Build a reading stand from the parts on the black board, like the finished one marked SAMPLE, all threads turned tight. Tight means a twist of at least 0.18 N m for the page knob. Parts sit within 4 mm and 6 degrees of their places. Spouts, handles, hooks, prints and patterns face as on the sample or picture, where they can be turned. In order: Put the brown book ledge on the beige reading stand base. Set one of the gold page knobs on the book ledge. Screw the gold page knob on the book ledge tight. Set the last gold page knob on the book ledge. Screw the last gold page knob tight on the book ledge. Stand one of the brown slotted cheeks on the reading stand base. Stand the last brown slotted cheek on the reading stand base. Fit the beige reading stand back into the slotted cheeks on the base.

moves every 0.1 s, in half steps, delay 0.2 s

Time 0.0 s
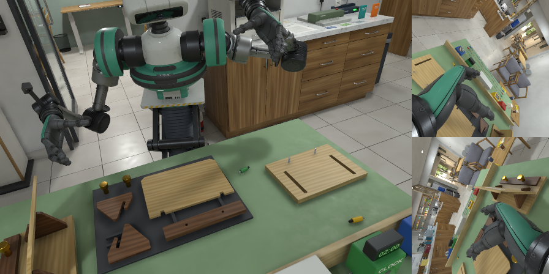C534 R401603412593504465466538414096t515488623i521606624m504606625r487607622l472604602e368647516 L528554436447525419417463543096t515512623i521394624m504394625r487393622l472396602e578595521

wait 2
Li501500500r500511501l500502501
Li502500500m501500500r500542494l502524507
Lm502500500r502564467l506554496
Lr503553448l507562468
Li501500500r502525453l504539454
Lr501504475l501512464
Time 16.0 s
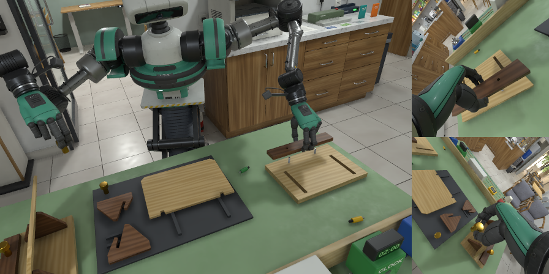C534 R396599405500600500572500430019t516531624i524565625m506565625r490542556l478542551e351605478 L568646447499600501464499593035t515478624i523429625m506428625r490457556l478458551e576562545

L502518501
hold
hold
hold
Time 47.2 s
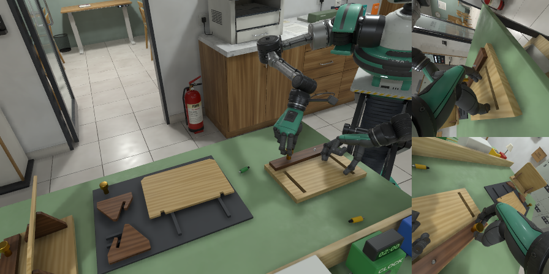C534 R560648444502600499430500429019t514530624i524563625m506564625r490541557l478542551e559596546 L595659435447581475552507415067t513493624i522411625m507411625r490460565l479461559e713630436

R500500497502598501500
R500500497503584500500t503513496i499494498m499492497r500501499e528512421
R501500498503562500500t501505499i499498500m500497499r500501500
R501500498503542500500t500499500i500501500m500501500r500499500
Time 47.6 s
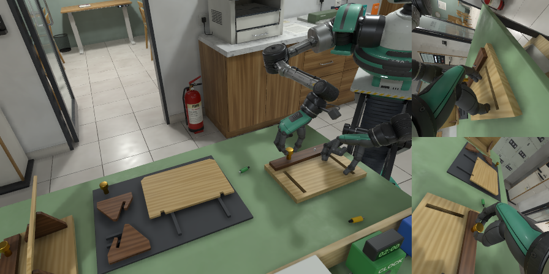C534 R560648443501600498401501488019t514530624i524563625m506565625r490542556l478542551e563600528 L595659435447581475552507415067t513493624i522411625m507411625r490460565l479461559e713630436

R500500500503522500500i500501500r500499500
R500500500t500498500i500501500m500501500
Rt500498500i500502500m500502500
Rt500497500i500503500m500503500
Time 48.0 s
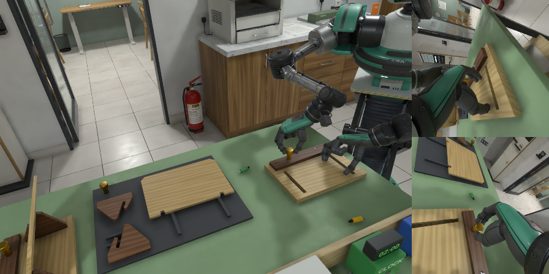C534 R560648443501600499404501529022t514529624i524565625m506567625r490542556l478542551e566601520 L596659435447581475552507415067t513493624i522411625m507411625r490460565l479461559e713630436

R500500500500498500500
R500500500500480500500i500501500m500501500r500500501
R498502499500458500500r500499504l500499501
R497502500500434500500t501499500i500501500r500499503l501498505
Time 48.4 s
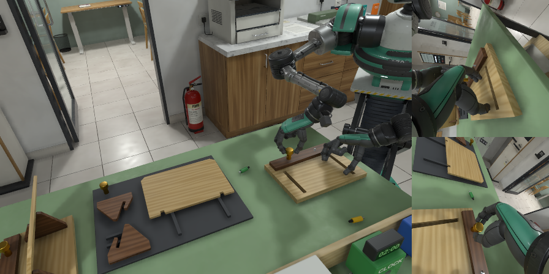C534 R560648443501600499404501529027t514526624i524568625m506569625r490541556l478542551e566601520 L595659435447581475552507415067t513493624i522411625m507411625r490460565l479461559e713630436

R499500502500414500500r500499506l500498504e470480574
R500500503500402500500l501498504
R499500502500396500500l501498503
R499502502498392499500r500500502l501499503
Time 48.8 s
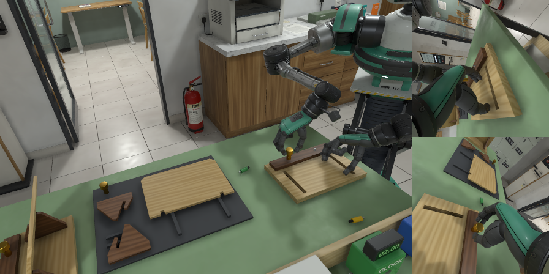C534 R560648443501600499401500484029t515525624i524569625m506569625r490540560l479540554e562599530 L595659435447581475552507415067t513493624i522411625m507411625r490460565l479461559e713630436

R499500502498392499500r500500502e490474579
R499500502498398499500r500500502
R494500500498406499500r500500502l500500501e497476537
R496500499498412499500
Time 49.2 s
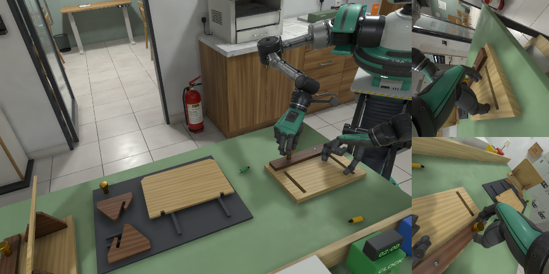C534 R561649444501600500440501420029t515525624i524569625m506569625r490540564l479538558e558595548 L595659435447581474552507415067t513493624i522411625m507411625r490460565l479461559e713630436

R496498499498414499500l500501501
R496500499498414499500
R497500497498410499500
R497500497498408499500
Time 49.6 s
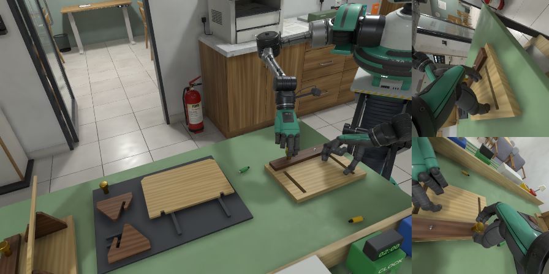C534 R560648444500600501503501400029t515525624i524569625m506569625r490540566l479538559e558592552 L595659435447581474552507415067t513493624i522411625m507411625r490460565l479461559e713630436

R500500497500402500500
R500500497500396500500m500499500e513510408
R500500497500400500500t500504500i499496500m500495500
R497500497500412500500
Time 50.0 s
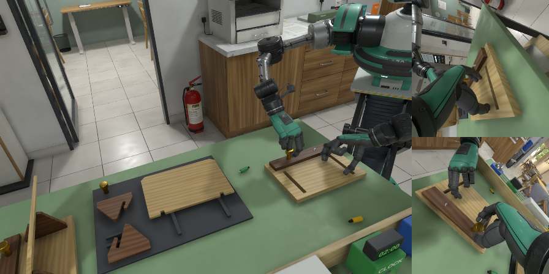C534 R560648444500600500557500418029t515525624i524569625m506569625r490540566l479539559e559595541 L595659435447581474552507415067t513493624i522411625m507411625r490460565l479461559e713630436

R498500499500434500500i500496500m500495500
R500500500500456500500t500503500i500497500m500499500
R500500500502492501500t500504499i500499500m500498499
R498502499502528501500t500512497i499496499m500495498r500500497l500500498
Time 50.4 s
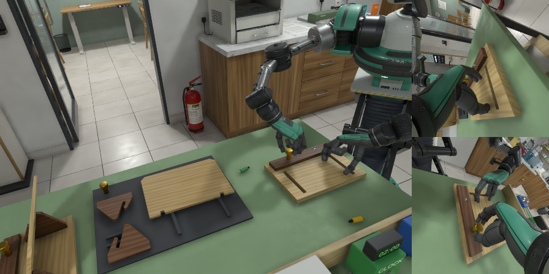C534 R560648443501600499597499476023t515527624i523565625m506565626r490540566l479539559e563596523 L595659435447581474552507415067t513493624i522410625m507411625r490460565l479461559e713630436

R497502500502560501500t501517495i499494498m500492497e478498565
R499502502500582500500t501511497i499496499m500494498r500500497l501500497
R499502502500598500500t501512497i499494499m499492498r500500497
R499500502500606500500t502514496i499493498m499491497r500500497l501501498
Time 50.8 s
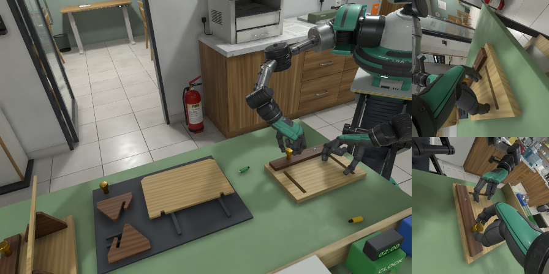C534 R560648443500600500593500462020t515529624i524564625m507565625r490540564l479539558e562596527 L595659435447581474552507415067t513493624i522410625m507411625r490460565l479461559e713630436

R500500500498602499500t502515496i499492498r500500497l500500498e487478582
R500502500498594499500t502517495m500490496r500500497l500500498
R500500500500588500500l500500498
R500500500500586500500r500501497l500501498
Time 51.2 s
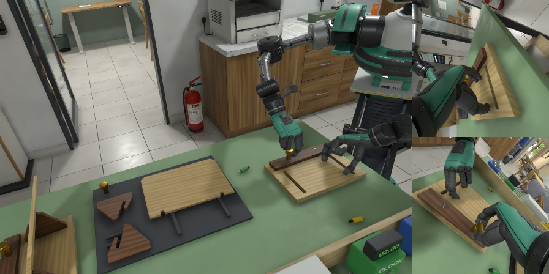C534 R560648444500600500544500410019t515529624i524563625m506564625r490540561l479540555e558594546 L595659435447581474552507415067t513493624i522410625m507411625r490460565l479461559e713630436

R500502500500586500500l500501498
R501502498500590500500e502514494
R501502498502598501500
R501502498502604501500t503517495r499501499l500501499
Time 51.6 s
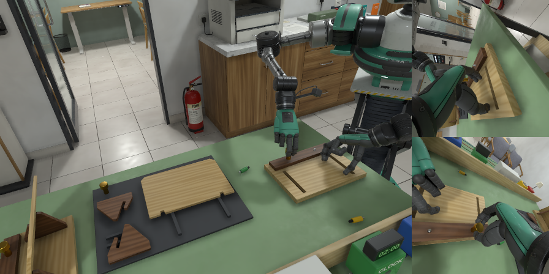C534 R560648444501600500490500400019t515530624i524563625m506564625r491540558l479540553e558591552 L595659435447581474552507415067t512493624i522410625m507411625r490460565l479461559e713630436

R500500497502606501500
R500500497502608501500
R500500497502610501500r500502499e519514405
R500500497502602501500
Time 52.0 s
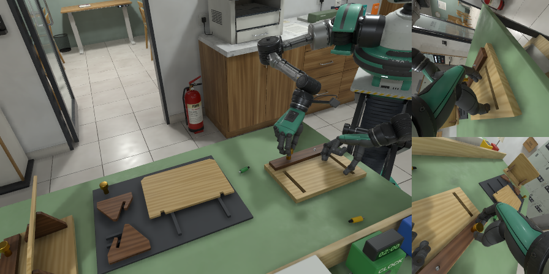C534 R560648444501600499421500439019t515530624i524563625m506564625r490541557l478541551e559596543 L595659435447581475552507415068t512493624i522410625m507411625r490460565l479461559e713630436

R501500498503588500500t503515496i499493498m499491497
R501500498503568500500t501507498i499497499m500496498r500499500e525510437
R500500500503548500500t500499500i499500500m501500500
R500500500503514500500i500501500m500501500
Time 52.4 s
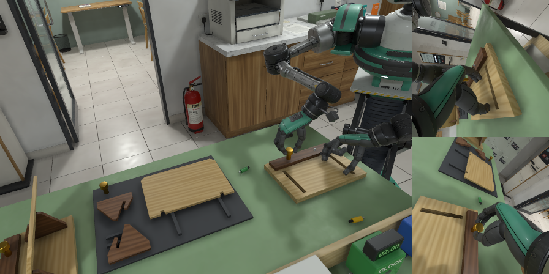C534 R560649443501600498400501507019t515530624i524563625m506564625r490543556l478542551e563600526 L595659435447581475552507415068t513493624i522410625m507411625r490460565l479461559e713630436

R500500500503476500500t500498500i500502500m500501500
R500500500500442500500t500498500i500502500m500502500
R500502500500418500500t500497500i500503500m500503500
R499502502500404500500m500503500e472478581
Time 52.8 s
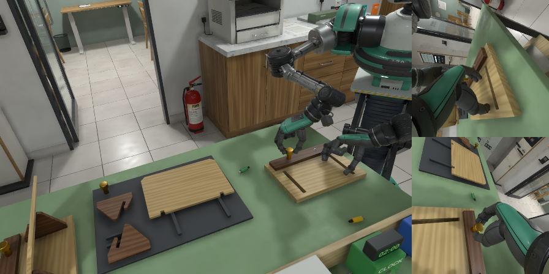C534 R560648443500600499402501519023t515528624i524565625m506566626r490542556l478542551e565600522 L595659435447581475552507415068t513493624i522410625m507411625r490460565l479461559e713630436

R499502502500398500500r500500502l500499501
R499500502500394500500i500501500r500500504
R499500502500392500500r500499503l500498505
R499500502498396499500r500499506l500499504e495476564
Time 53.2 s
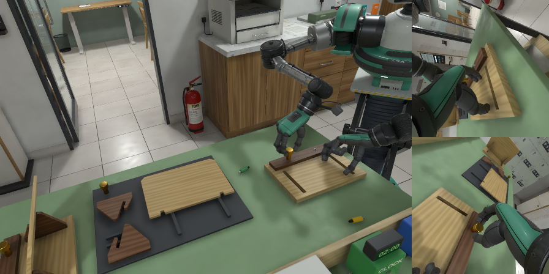C534 R560649444500600500411500454029t515525624i524568625m507569626r490542556l478541551e559596538 L595659435447581474552507415068t513493624i522410625m507411625r490460565l479461559e713630436

R497500500498402499500
R496498499498406499500r500499504l501499503
R497500497498410499500r500500502l501499503e499492502
R495498496498412499500r500500502
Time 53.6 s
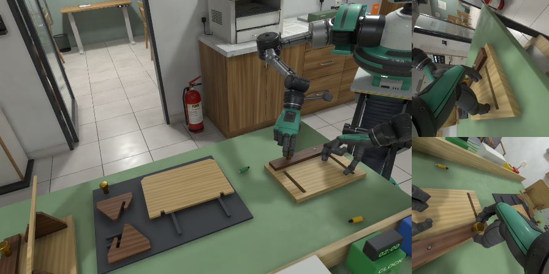C534 R561649444500600500467500406029t515525624i524569625m507570626r490541563l478540556e558592551 L595659435447581474552507415068t513493624i522410625m507411625r490460565l479461559e713629436

R495500496498412499500r500500502l500500502
R498502499500408497500
R498500499500404500500
R498500499500398500500
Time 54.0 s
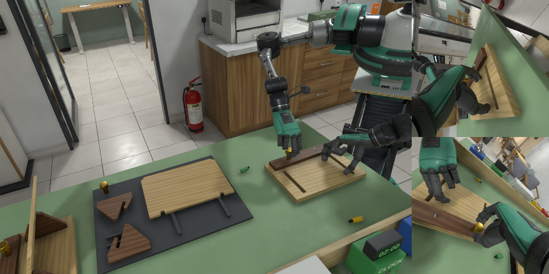C534 R560649444500600500531500405029t515525624i524569625m507570626r490540565l479539559e558592549 L595659435447581474552507415068t513493624i522410625m507411625r490460565l479461559e713630436

R500500497500400500500t500504500i500495500m500494499e518506402
R500500497500410500500
R498498499500428500500t500504500i500495500m500494500
R498500499502450501500t500501500i500499500m499500500
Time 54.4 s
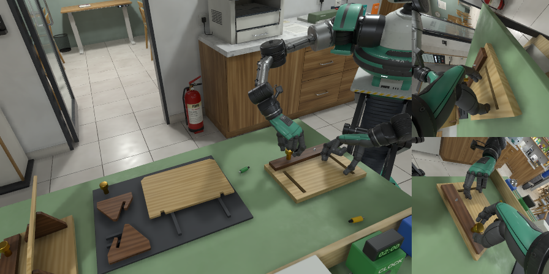C534 R560649444501600499586499449028t515525624i524568625m507569626r490540566l478539559e561595532 L595659435447581474552507415068t513493624i522410625m507411625r490460565l479461559e713630436

R498500499502482501500t500508498i500497499m500498499r500500499l501500499
R498502499502520501500t501515496i499494498m500495497r500500497l501500497
R497502500502556501500t501518494i499492497m500492496e477500560
R499502502500580500500t501514496i499494498m500494498r500500497
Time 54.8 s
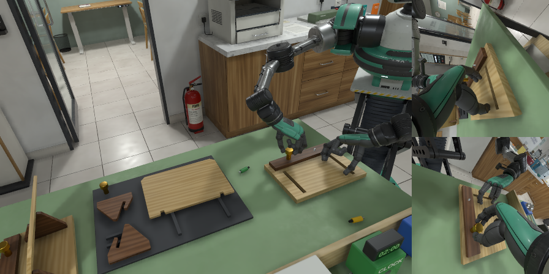C534 R560648443501600499599499483022t516527624i524564626m506565625r490540566l479539559e564595521 L595659435447581474552507415068t513493624i522410625m507411625r490460565l479461559e713630436

R499500502500596500500t501512497i499493498m499493498r500500497l501501497
R500500500500604500500t502514496m499492498e482486598
R500500500498602499500t503516496i499492498m499491497r500500497
R500500500497594500500t503517495i498491498m500491497r500500497l500500498
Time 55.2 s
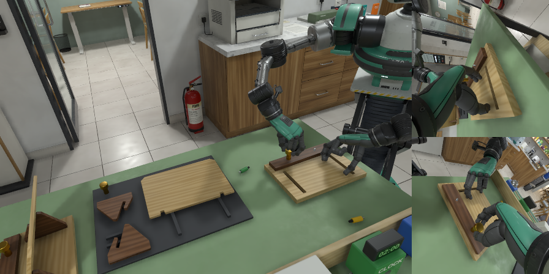C534 R560649444500600500577500436019t514529624i524563625m506564625r490540562l479539556e560595537 L595659435447581474552507415068t513493624i522410625m507411625r490460565l479461559e713630436

R500500500498590499500l500500498
R500500500500586500500r500501497
R500502500500584500500
R501502498500586500500t502516495l500501499
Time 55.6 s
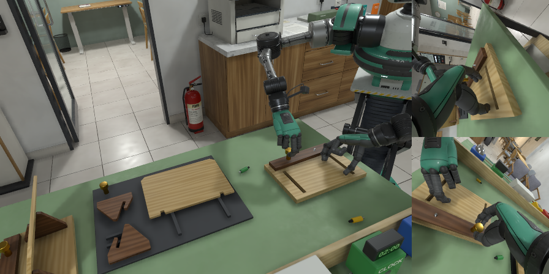C534 R560648444501600500517500401019t515530624i524563625m506564625r491540559l479540553e558591551 L595659435447581474552507415068t513493624i522410625m507411625r490460565l479461559e713630436

R501502498500592500500
R500502497502598501500t503515496m500492497r499501499
R500502497502602501500
R500500497502606501500i499492498r499501499l500501499e508516420
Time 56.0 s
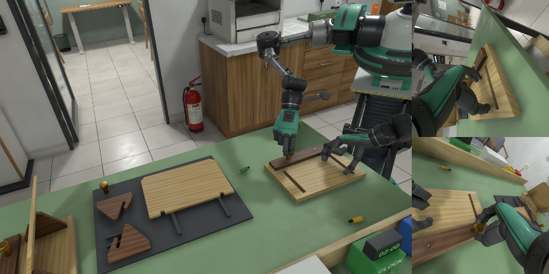C534 R560649444501600499455500411019t514530624i523563625m506564625r491541557l479540552e558592551 L595659435447581475552507415068t513493624i522410625m507411625r490460565l479461559e713630436

R500500497502608501500
R500500497502606501500t503514496i499493497r500502499
R501500498503594500500t503513496m500493497
R501500498503578500500t502509498i499496499m500496499r500501500e527510429
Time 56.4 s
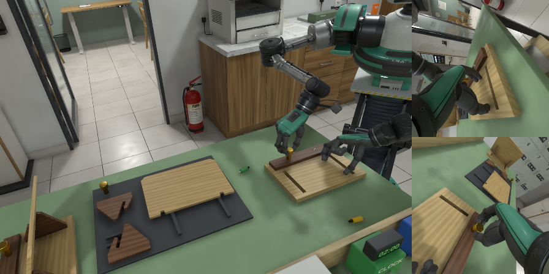C534 R560649444501600499410500457019t515529624i524563626m506564625r490542556l478541551e560596536 L595659435447581475552507415068t512493624i522410625m507411625r490460565l479461559e713630436

R501500498503556500500t500502500i500499501m500499500r500499500
R501500498502536501500t499499500i500500501m500501500
Rt500498500i500501500m500501500
R500502500503504500500i500502499m500501499
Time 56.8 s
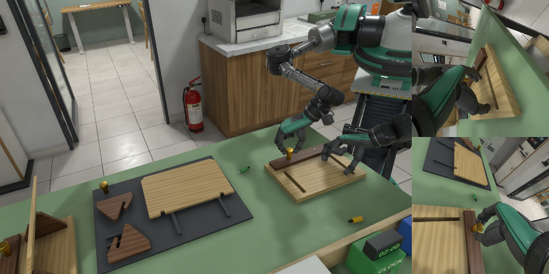C534 R560649443501600498403501523020t515529624i524564626m506565625r490543556l478542551e565598522 L595659435447581475552507415068t513493624i522410625m507411625r490460565l479461559e713630436

Rt500497500m500502500
R500500500t500497500i499504500m500503500
R500500500500500500500m500503500
R498500499500486500500i500502500m500501500
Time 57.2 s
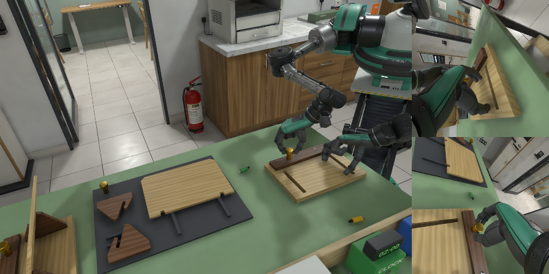C534 R560649443500600500404500530025t514527624i524566625m507567625r490542556l478542551e566599519 L596659435447581475552507415068t513493624i522410625m507411625r490460565l479461559e713630436

R498500499500466500500i500501500r500499502l501498502
R497500500500440500500r500498506l501498505
R499502502498420499500r500499505l500499504
R499502502500404500500l500499503e472478584
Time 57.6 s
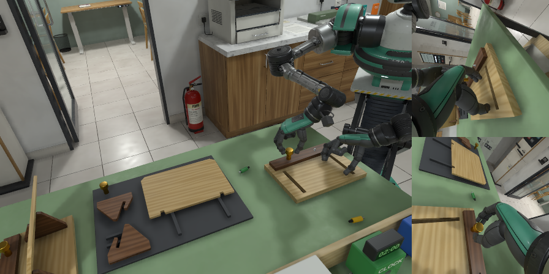C534 R560649443500600500402500519029t514525624i524569626m507569625r490542556l478541551e565599522 L595659435447581475552507415068t513493624i522410625m507411625r490460565l479461559e713630436

R499500502500396500500t501500500r500500502l500500503
R500500500498394499500r500500502l500500503
R499502502498392499500r500500502
R499500502498396499500r500500502l500500502
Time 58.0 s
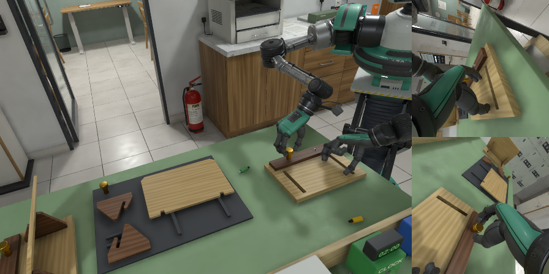C534 R560649444500600500411500454030t514524624i523569626m507569625r490541561l478539556e559595538 L595659435447581474552507415068t513493624i522410625m507411625r490460565l479461559e713630436

R497498500498404499500r500500502e496476541
R497500497498410499500r500500502
R496500499498414499500r500500502l501500501
R496500499498418499500
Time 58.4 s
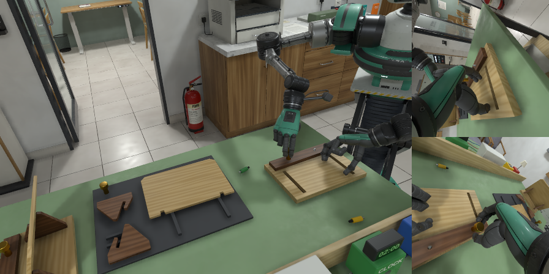C534 R561649444500600500467501406030t515524624i523569626m507569625r490540564l478539559e558591551 L595659435447581474552507415068t513493624i522410625m507411625r490460565l479461559e713630436

R497498497498416499500
R498500499498410499500
R497500497500404500500e505514436
R498502499500398500500
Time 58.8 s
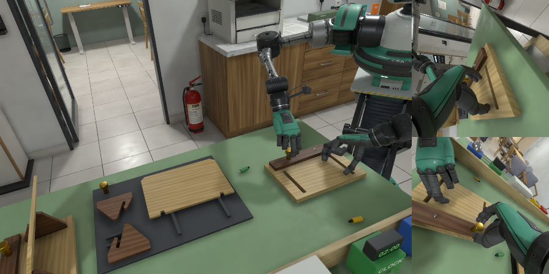C534 R560649444500600500528500404030t515524624i523569626m507569625r490540566l479539560e558591549 L595659435447581474552507415068t513493624i522410625m507411625r490460565l479461559e713630436

R500500497500398500500t500504500i500494500m500495500
R500500497500408500500
R500498497500424500500t500504500m500495500
R498500499502446501500t500501500m500499500e521490439
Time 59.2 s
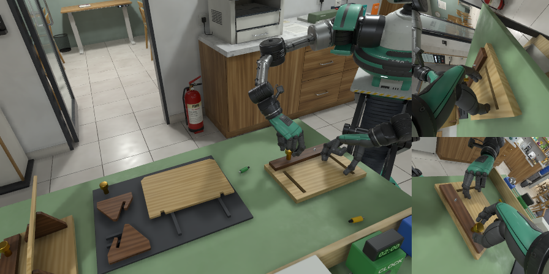C534 R560649444500600499584499446028t515525624i523568626m507568625r490540566l479539560e560595534 L595659435447581474552507415068t513493624i522410625m507411625r490460565l479461559e713630436

Rt500508498i500495498m500497498r500500499l500500499
R498500499502514501500t501515496i499492497m499494497r500500497l500500497
R499502502500548500500t501518495i499490497m499492497
R499502502500576500500t501512496i499494498m500494498r500500497
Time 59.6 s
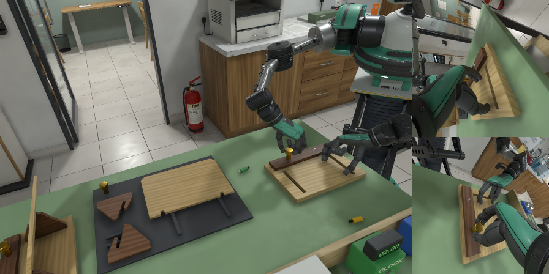C534 R560648444500600499599499483022t515528624i524564626m507565625r490540566l479539559e564594521 L595659435447581474552507415068t513493624i522410625m507411625r490460565l479461559e713630436

R499500502500592500500r500500497l501501498
R500500500500602500500t503513496i499493498m500493497l501501498e480486599
R500500500498604499500t503515496i498492498r500500497l501501498
R500500500498598499500t503516495m499492497r500500497l500500498
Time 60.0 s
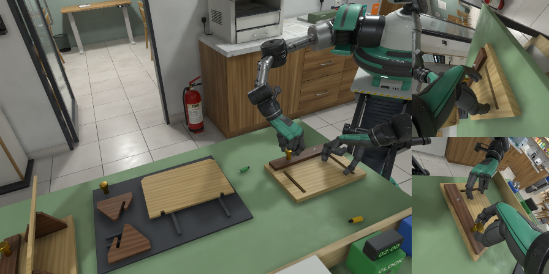C534 R560649444500600500584500446019t514529624i524563625m506564625r490540563l479539557e560595536 L595659435447581474552507415068t513493624i522410625m507411625r490460565l479461559e713630436

R500500500498590499500i498491497l500500498
R500500500500586500500r500501497l500500498
R500500500500584500500
R501500498500586500500l500501498
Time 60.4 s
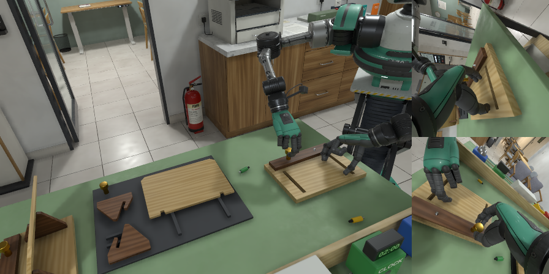C534 R560649444501600500520500402019t515530624i523563625m506564625r490540559l479540554e558591550 L595659435447581474552507415068t512493624i522410625m507411625r490460565l479461559e713630436

R501500498500592500500
R501500498500600500500r499501499
R500500497502606501500
R500500497502608501500e510514418
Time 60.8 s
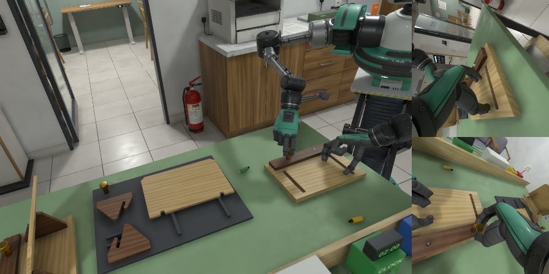C534 R560649444501600500458500409019t515530623i523563625m506564625r491541557l479541551e558591551 L595659435447581475552507415068t512493624i522410625m507411625r490460565l479461559e713630436

R500500497502608501500
R501500498502606501500
R501500498502596501500
R501500498503580500500t502511497i499494498m500495498r500501500e526510427
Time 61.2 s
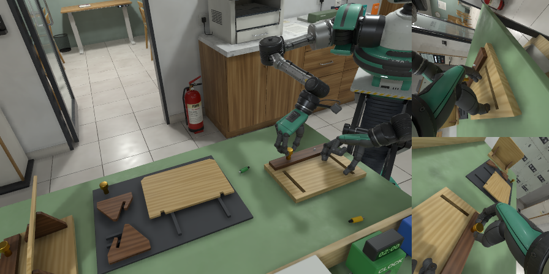C534 R560649444501600499406501465019t515529624i523563625m506564625r490542556l478541551e560594536 L595659435447581475552507415068t513493624i522410625m507411625r490460565l479461559e713630436

R501500498503558500500t501503499i500498499m500498499r500501500
R501498498503532500500t500499500i500501500m500501500r500499500
R503500500503494500500t500499500i500501500m500501500r500499500
R500500500501458498500t500498500i500502500m500502500
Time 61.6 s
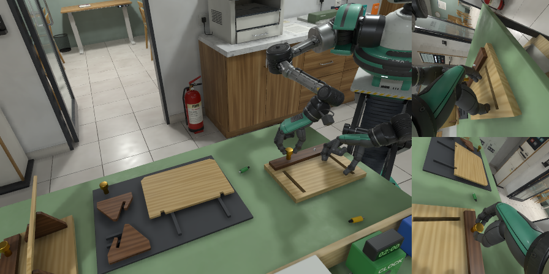C534 R560649444500600498402501518019t515529624i523563625m506564625r490542556l478541551e564597522 L595659435447581475552507415068t512493624i522410625m507411625r490460565l479461559e713630436

R500500500500430500500t500497500i500502500m500502500
R500500500500412500500
R499502502500400500500t500499500i500502500r500500501l500499501e474478588
R499500502500394500500i500502500m500501500r500500503l500500502
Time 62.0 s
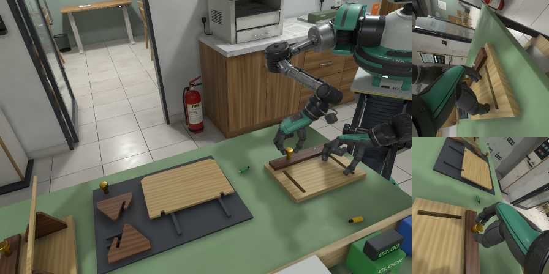C534 R560649444501600499400501506024t514527624i524566625m506566625r490542556l478541551e562596527 L595659435447581474552507415068t512493624i522410625m507411625r490460565l479461559e713630436

R499500502500392497500t500499501r500499504l500499503
R499502502500394497500m500501500l501498504 L501512498
R497500500498400499500i500501500r500499506l501498505
R497500500498406499500t501500500e498484533
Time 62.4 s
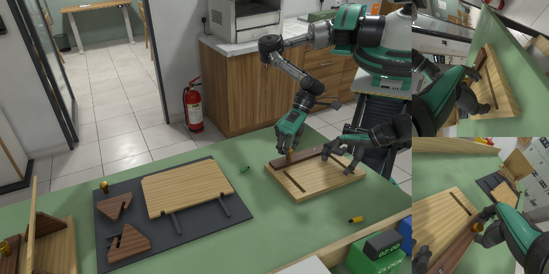C534 R560649444500600500428501430028t514525624i524568625m506568625r490541559l478541553e558592544 L595659435447581474552507415068t512493624i522410625m507411625r490460565l479461559e713630436

R496500499498412499500t501500500r500500504l500500503
R497500497498416499500r500500502
R497500497498416499500l500500502
R497500497498412499500m501501500r500500501
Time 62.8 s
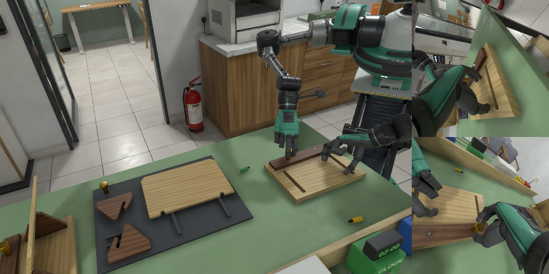C534 R560649444500600501490501401029t515525624i524569625m506569625r490540565l479539558e558590552 L595659435447581474552507415068t512493624i522410625m507411625r490460565l479461559e713630436

R498500499498408499500
R498500499498402499500
R498500499500396500500t500502500i500499500m500499500e515512410
R500502497500402500500t500505500i500496500m500495500
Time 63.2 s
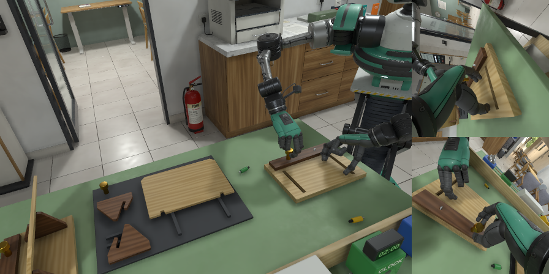C534 R560649444500600500551500414030t515525624i524569625m506569625r490540566l479539560e558593545 L595659435447581474552507415068t513493624i522410625m507411625r490460565l479461559e713630436

R500500497500414500500
R498500499502436501500t500505500i500495500m500495500
R498500499502458501500t500502499i499500500m499500500
R498500499502494501500t500508498i499498499m500498499r500500498l500500498
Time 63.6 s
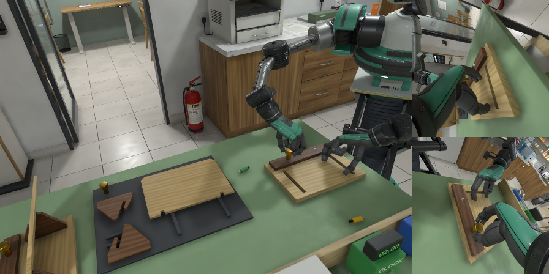C534 R560649444501600499594499467024t515527625i524566625m507566625r490540566l479539560e562595526 L595659435447581474552507415068t513493624i522410625m507411625r490460565l479461559e713630436

R500500500502530501500t500515495i499495498m500495497r500500497l501500497e487496536
R499502502502564501500t501518494i499493498m500493497
R500500500500586500500r500500497l501501497
R500500500500598500500t503517495i499492498m499492497r500500497e477490599
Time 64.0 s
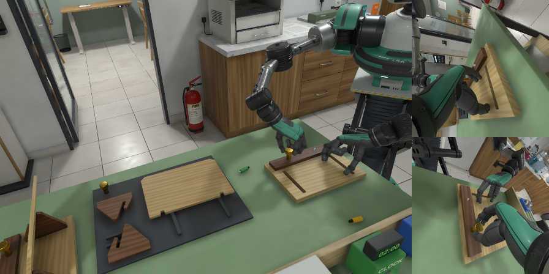C534 R560649444501600499598499478022t516528624i523565625m506565625r490540565l478539559e563595524 L595659435447581474552507415068t513493624i522410625m507411625r490460565l479461559e713630436

R500500500500604500500l501500498
R500500500497600500500r500500497l500500498
R500500500497592500500
R500500500500586500500r500501497l500500498
